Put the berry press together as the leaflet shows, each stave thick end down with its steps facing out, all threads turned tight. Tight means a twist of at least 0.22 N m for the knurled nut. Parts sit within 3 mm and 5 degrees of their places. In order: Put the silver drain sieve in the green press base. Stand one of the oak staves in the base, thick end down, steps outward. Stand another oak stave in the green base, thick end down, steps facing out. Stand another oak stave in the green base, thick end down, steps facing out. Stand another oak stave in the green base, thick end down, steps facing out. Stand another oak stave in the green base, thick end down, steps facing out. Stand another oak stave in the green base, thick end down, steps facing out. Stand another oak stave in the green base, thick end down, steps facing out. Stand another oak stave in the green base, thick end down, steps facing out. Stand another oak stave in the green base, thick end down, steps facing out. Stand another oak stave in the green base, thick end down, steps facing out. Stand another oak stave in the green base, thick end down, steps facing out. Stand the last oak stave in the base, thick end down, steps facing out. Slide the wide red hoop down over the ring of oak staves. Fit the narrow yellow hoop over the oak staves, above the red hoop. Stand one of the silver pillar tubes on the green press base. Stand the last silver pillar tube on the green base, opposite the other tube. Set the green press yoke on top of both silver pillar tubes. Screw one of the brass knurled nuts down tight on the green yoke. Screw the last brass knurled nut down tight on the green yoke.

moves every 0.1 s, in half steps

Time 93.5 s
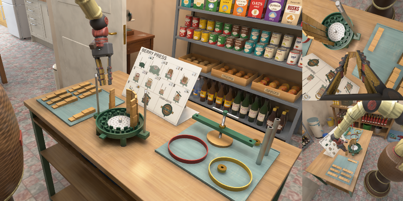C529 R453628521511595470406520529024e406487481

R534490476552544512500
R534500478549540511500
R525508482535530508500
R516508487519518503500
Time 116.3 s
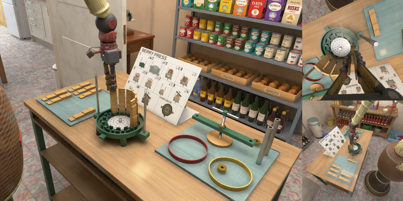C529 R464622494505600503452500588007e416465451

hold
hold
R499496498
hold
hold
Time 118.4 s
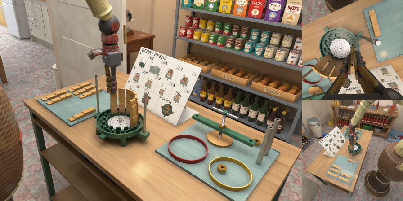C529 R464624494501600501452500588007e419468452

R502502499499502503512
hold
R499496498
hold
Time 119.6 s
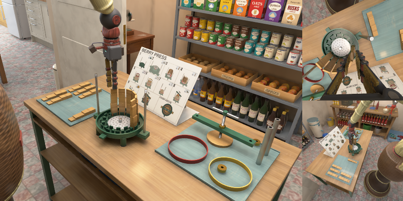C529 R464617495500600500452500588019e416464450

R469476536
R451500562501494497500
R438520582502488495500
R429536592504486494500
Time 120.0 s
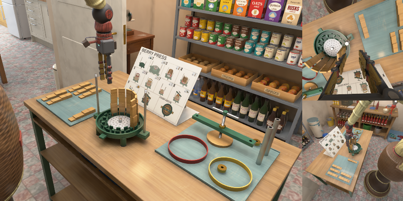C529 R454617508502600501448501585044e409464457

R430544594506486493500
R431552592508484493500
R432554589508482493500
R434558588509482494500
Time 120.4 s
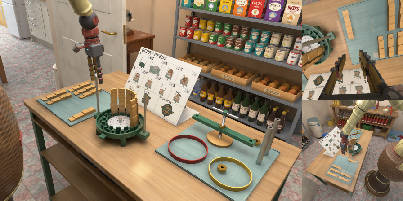C529 R439628529508600505438501579044e402473471

R434560590509482494500
R436564588509484494500
R437564585509486494500
R442562577507488495500
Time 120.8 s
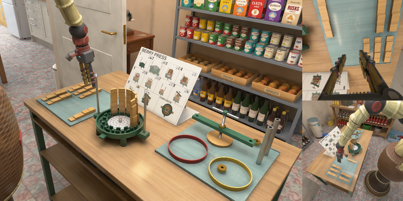C529 R425643549511599510429501571044e394487485

R449558567506492498500
R464544546
R481526523
R494508507
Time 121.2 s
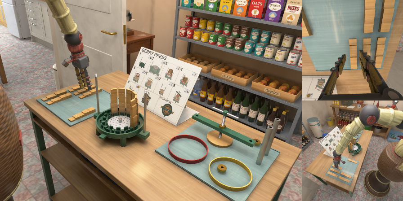C529 R417653560512599512427500568044e390498492

hold
hold
R499498498
hold
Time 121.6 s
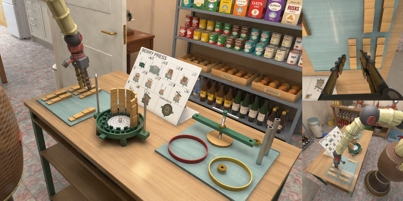C529 R417654560511599513427500568044e390499493

hold
R500506500
R503518501
R505532502
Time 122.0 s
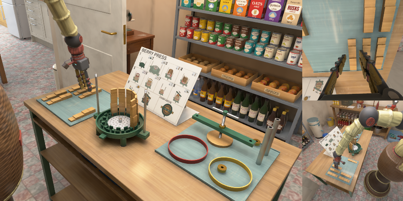C529 R417656560511599512427500568044e390501494

R504534505
R503530501
R503518501502498499474
hold
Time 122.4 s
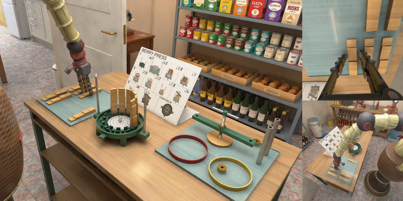C529 R418664562511599513427500568044e391507495

R499498496
hold
hold
hold
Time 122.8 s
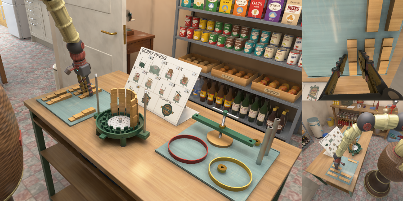C529 R418664561511598513426500568035e391508495

hold
hold
hold
hold
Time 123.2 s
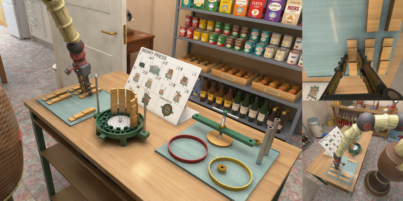C529 R418664561511598513426500568028e391508496

R499494498
R499482498
R502468495497500499500
R509456484488492498500
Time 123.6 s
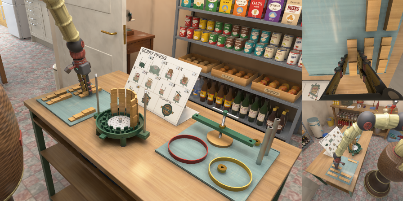C529 R418661561512599512426500568028e391505495

R517452472480484497500
R528452461464474495500
R536456454450464494500
R539462452444458494500
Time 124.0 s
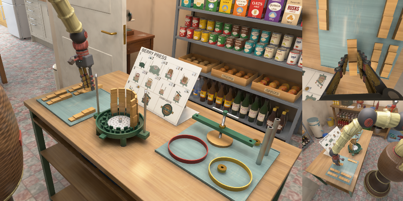C529 R424652554514599490415517550028e392503495

R537468451441456493500
R535468452441456491500
R535470452442458490500
R535472452442458490500
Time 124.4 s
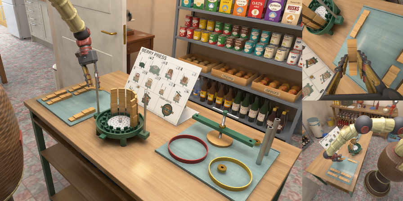C529 R432645544527586457406534509028e391512500

R537476451441456491500
R537478453441456491500
R537482453442456490500
R539486450442456490500
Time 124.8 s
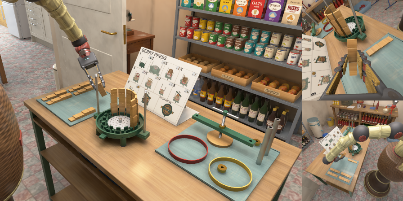C529 R441641535549561437413533464028e387525504

R540490450441456493500
R542498449441456493500
R541508452445456491500
R534522456452462493500
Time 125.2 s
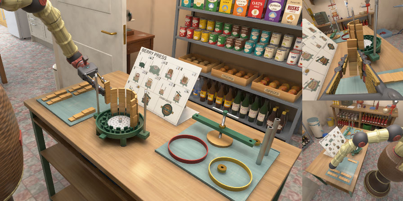C529 R451641525572531438432513428028e385535505

R527530466461470494500
R515530479477482496500
R505524490
R500510496
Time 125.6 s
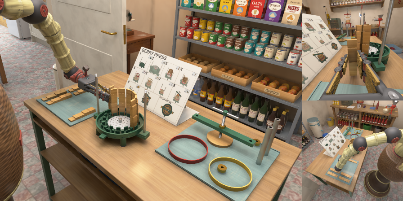C529 R455648520581518444443500418028e385545504

R499502496500498500500
hold
R499496496
hold
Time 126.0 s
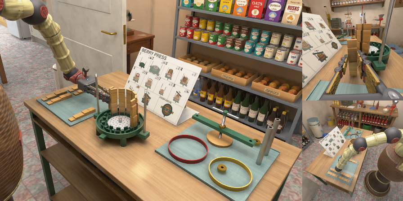C529 R455648520581518445444500417028e385546504

R501502497
R500508496
R499510496
R499508496500500500513
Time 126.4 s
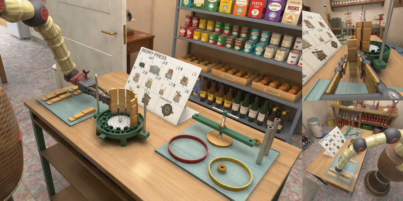C529 R455651520581517444444500417028e385548504

R499504496
hold
hold
hold
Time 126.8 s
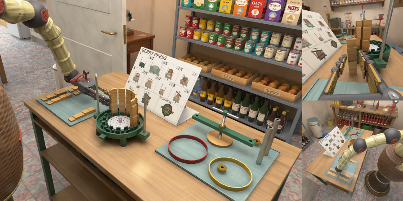C529 R455652520581517444443500418041e385549504

hold
R497494499
R489492504
R477490513502502499500
R467484519509506501500
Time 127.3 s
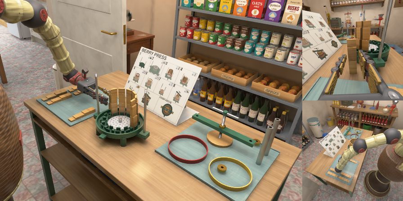C529 R453651522581518444443500418041e384549505

R463478521517514504500
R468466517533528507500
R478458509546540508500
R488452503551544510500
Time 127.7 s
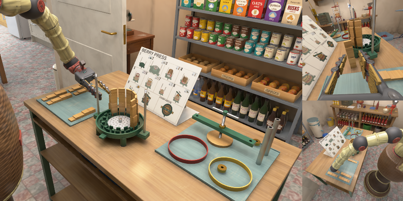C529 R446645526569534436429515432041e384538505

R496452495554546511483
R501454491554548511500
R506456489554548511500
R510458487555548513500
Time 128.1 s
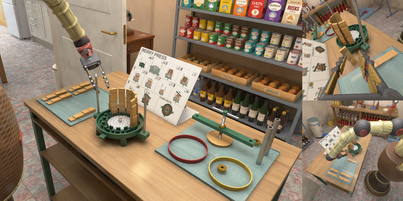C529 R446636525543564437410529469038e393514499

R514460486556548512500
R519464482556548510500
R524466478554546511500
R527472476554546511500
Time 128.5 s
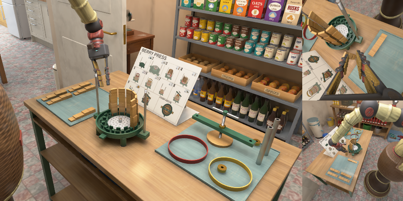C529 R450629522518589458404526514024e403491485

R532478477554546511500
R534490478552544512500
R535500480547540511500
R528510485533528507500
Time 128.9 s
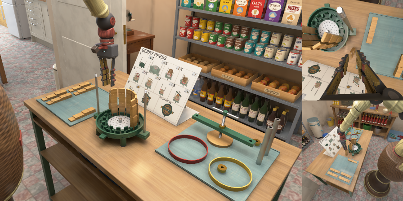C529 R457627518502600492414506550024e413478468

R518512491519516503500
R505508496
Re511502506
hold
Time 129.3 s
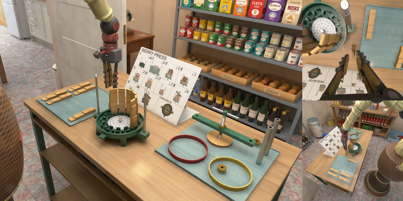C529 R459630517500600500417500556024e416478466

hold
R498506494
R499516496
R497526499
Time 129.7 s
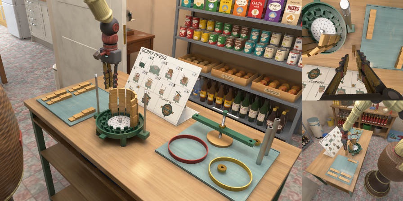C529 R459632517500600500417500556024e417479466

R498528501
R497524499
R499516498502500499476
hold
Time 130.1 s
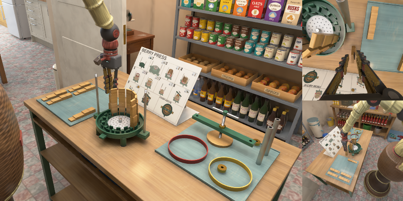C529 R459638518500600500417500556024e418483468

hold
hold
hold
hold
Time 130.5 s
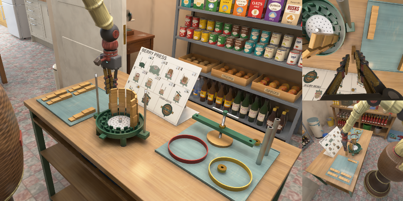C529 R459638518500600500417500556016e418483468

hold
hold
hold
hold
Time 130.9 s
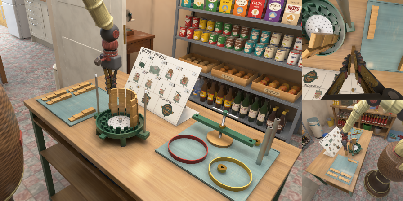C529 R459638518500600500417500556007e418483468

R499494496
R499480496
R499460496
R497428497
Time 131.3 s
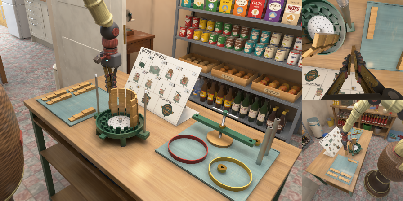C529 R459634518500600500417500556007e417480467

R496400495
R494376491500498500500
R491364488
R489358483
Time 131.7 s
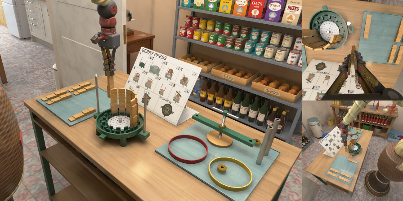C529 R458609516501600501417500556007e409464458

R486360475500498500500
R484364463
R480372450500498500500
R478386433
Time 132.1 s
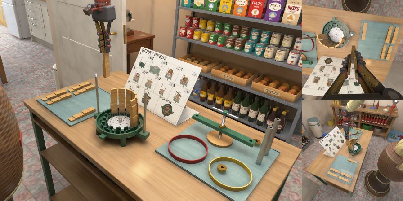C529 R455581509502600502416500555007e398448443

R477404421501498502500
R481440419
R491478422500500500500
R503524437
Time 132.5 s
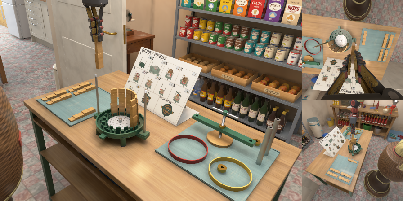C529 R451567493502600504416499554007e388439428

R511558453500498500500
R516594470
R518618485499498498500
R517630493501498497500
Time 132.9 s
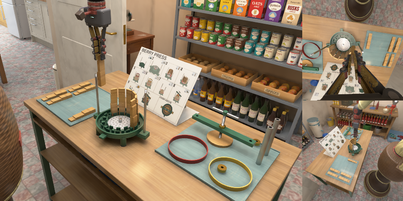C529 R455587486501600503415499553007e397444432

R510628498503498497500
R504612499
R501592497
R499566498
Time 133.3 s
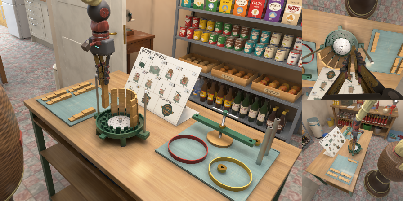C529 R457612486502600504415500552007e409457442

R499542498
R499520498
R499508498
hold
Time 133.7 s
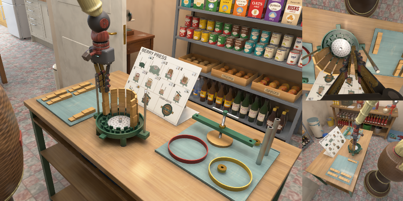C529 R457619486503600504415500552007e412461445

hold
hold
R499498498
R503500501
R505502502
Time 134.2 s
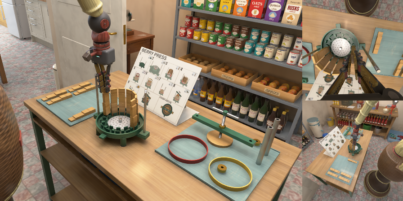C529 R457620487503600504415500552007e413461445

R505504502
R502504499
R499504498
R499504496
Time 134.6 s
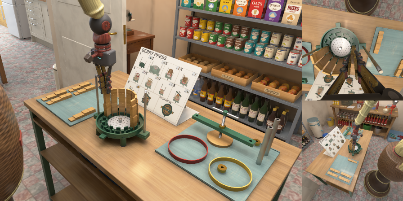C529 R458622487503600504415500552007e414463446

R499504496
R499496496
hold
hold
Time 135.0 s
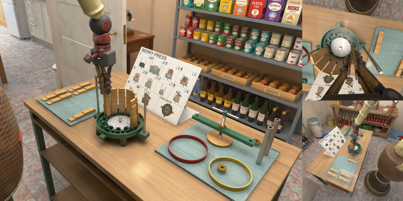C529 R458622487503600504415500552007e414463446

hold
hold
hold
R496496495
R494496491
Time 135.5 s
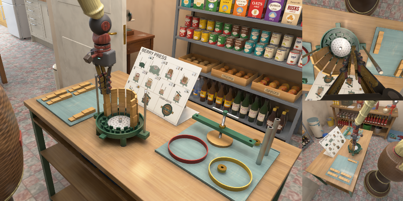C529 R458622487503600504415500552007e414463446

hold
R498498494
R499502496
R499506498
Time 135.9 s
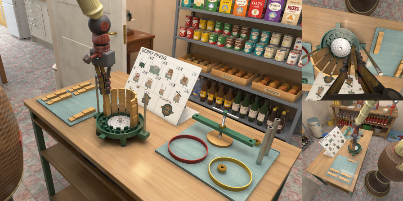C529 R457622487503600505415500552007e414463446

R499504498
hold
R499496496
hold
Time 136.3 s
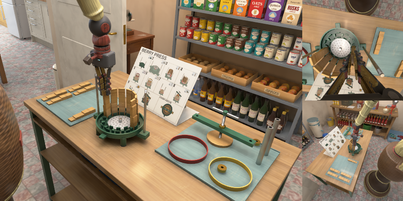C529 R458623487503600505415500552007e414463446

hold
R499498498498500501500
R500502500496500501500
R501504502494500502500
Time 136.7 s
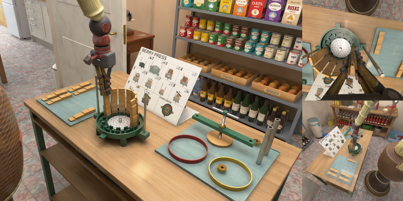C529 R458623487502600504415500552007e415464447

R501506504494500502500
R501504502496500501500
R501502502499500503512
hold
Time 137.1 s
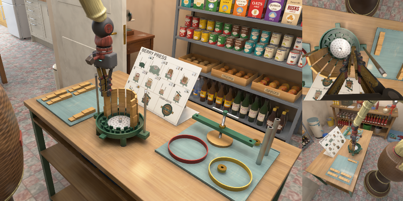C529 R458625488501600501415500552007e416466449

hold
hold
hold
hold
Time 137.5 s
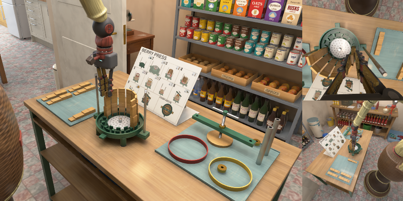C529 R458625488500600501415500552019e416466449

R499494496
R499484496
R499466496500500500525
R499442498
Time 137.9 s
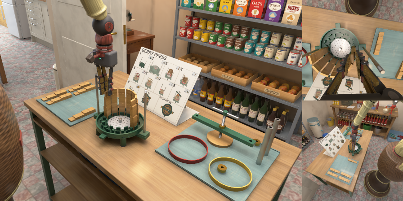C529 R458622488500600501415500552019e415464448

R499420498
R497398497500502500500
R493384498
R483392505502502499500
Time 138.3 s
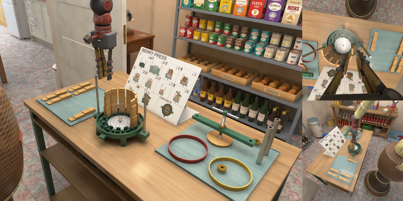C529 R458602488501600501415500553027e405452440

R467416515502504499500
R443450531502504499500
R425478549504504499500
R408508560504506499500
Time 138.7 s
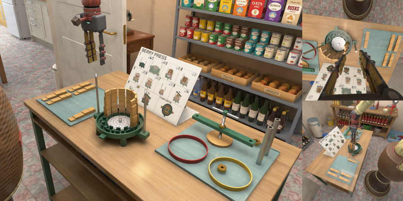C529 R446590495503600503417500555044e394446437

R398526568504506499500
R393542568506506498500
R394550565506506498500
R396558564506508500500
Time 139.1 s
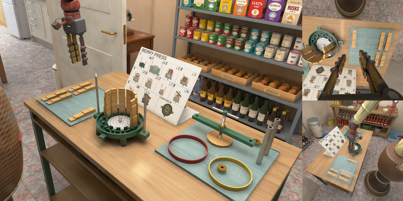C529 R424598510506600505420502559044e386449447

R400564563508508499500
R404572561507506497500
R406576561507506497500
R409582559508506499500
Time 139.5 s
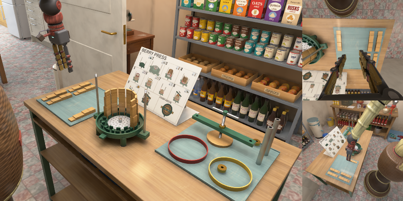C529 R403614525509599509423501564044e379458462

R415590553506506500500
R422598548506506498500
R430604545507504497500
R442606533506502500500
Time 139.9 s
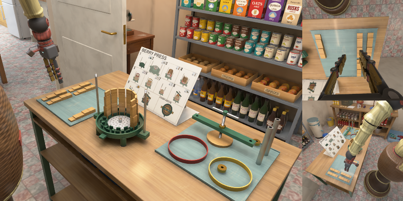C529 R386636536512599511426501567044e371474478

R458600523504502500500
R475576512
R488548503
R497520497
